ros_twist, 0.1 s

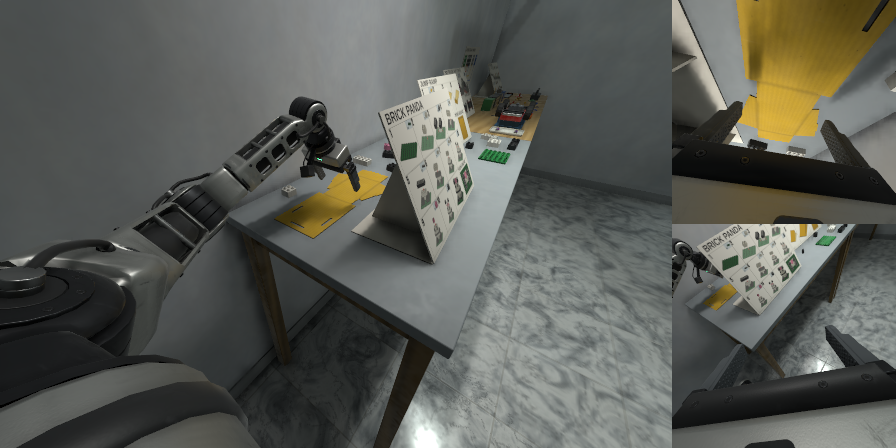R 349 -180 254, 64 55 -54, 67 -74 3, 110. L 592 422 59, 49 0 -87, 0 100 0, 110. Base. Head 38 36. Camera 109 54 345, 64 50 -58, 61 -79 0

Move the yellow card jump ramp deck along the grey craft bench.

right_twist: {linear: {x: 0.000, y: 0.000, z: 0.000}, angular: {x: 0.00, y: 0.00, z: 0.00}}
right_gripper: {position: 0.110}
left_twist: {linear: {x: 0.003, y: -0.001, z: -0.003}, angular: {x: 0.00, y: 0.00, z: 0.00}}
left_gripper: {position: 0.110}
cmd_vel: {linear: {x: 0.000, y: 0.000}, angular: {z: 0.00}}
head: {pan: 0.00, tilt: 0.00}
